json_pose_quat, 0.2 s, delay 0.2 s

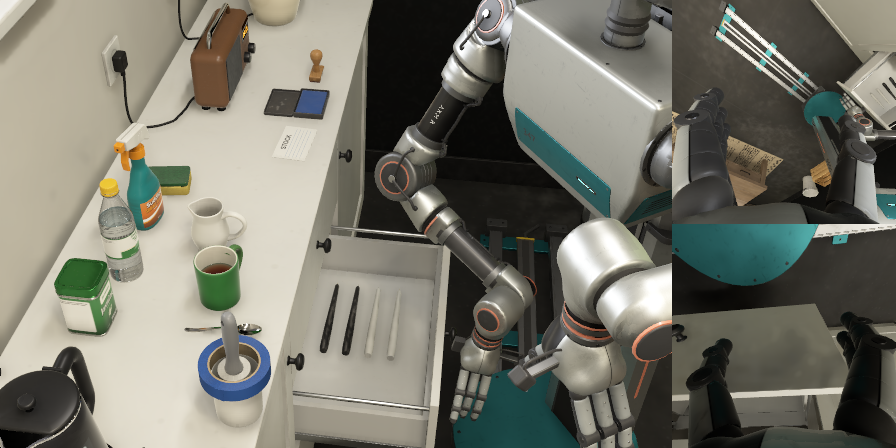R 229 -35 182, 14 -10 -98, 57 82 -1, 124, tips 0 -72 145, 23 70 147, 0 70 147, -23 103 129. L 478 465 813, 0 0 -100, 0 -100 0, 126, tips 0 76 145, 23 -74 147, 0 -74 147, -23 -74 147. Base. Camera 979 910 1625, -33 -69 -65, -90 43 0
{"right": {"position": [0.229, -0.035, 0.182], "rotation": [0.082, 0.297, 0.951, -0.029], "gripper": 0.124, "thumb": [0.000, -0.072, 0.145], "index": [0.023, 0.070, 0.147], "middle": [0.000, 0.070, 0.147], "ring": [-0.023, 0.103, 0.129]}, "left": {"position": [0.478, 0.465, 0.813], "rotation": [0.000, -1.000, 0.000, 0.000], "gripper": 0.126, "thumb": [0.000, 0.076, 0.145], "index": [0.023, -0.074, 0.147], "middle": [0.000, -0.074, 0.147], "ring": [-0.023, -0.074, 0.147]}, "base": [0.000, 0.000, 0.000]}

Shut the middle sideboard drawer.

{"right": {"position": [0.229, -0.036, 0.174], "rotation": [0.081, 0.297, 0.951, -0.026], "ring": [-0.023, 0.102, 0.129]}, "left": {"position": [0.477, 0.465, 0.813]}}
